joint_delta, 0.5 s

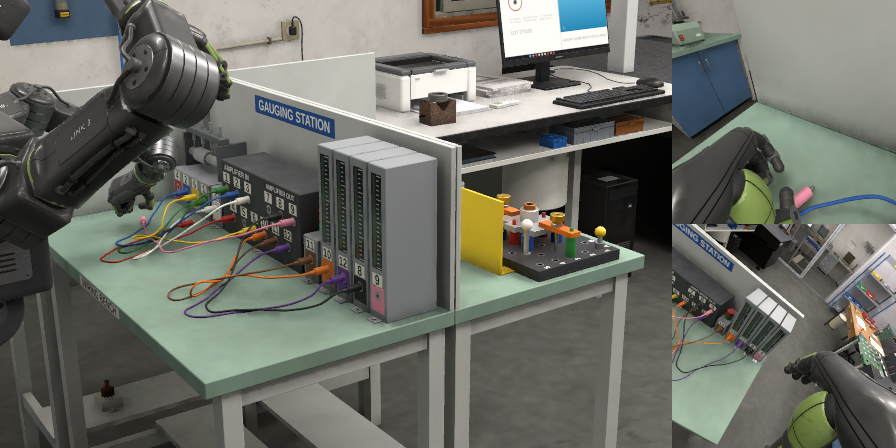R joints 142 50 -78 121 111 -105 75, 302 -166 440, 0 0 -100, 100 0 0, 96, tips 15 -12 123, 21 106 124, 4 106 125, -13 107 122, -28 104 102. L joints 89 53 -119 63 -117 88 -9, 496 601 37, 31 40 -86, 79 -61 0, 9, tips 17 -29 106, 18 -64 108, 6 -43 74, -10 -40 66, -22 -39 59. Torso joints 380. Base. Camera -261 -1505 710, 50 81 -31, 85 -53 -3

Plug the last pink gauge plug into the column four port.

Rt500500500 L453462509420512451489501t500500500i500500500m500500500r500500500l500500500 B500500500
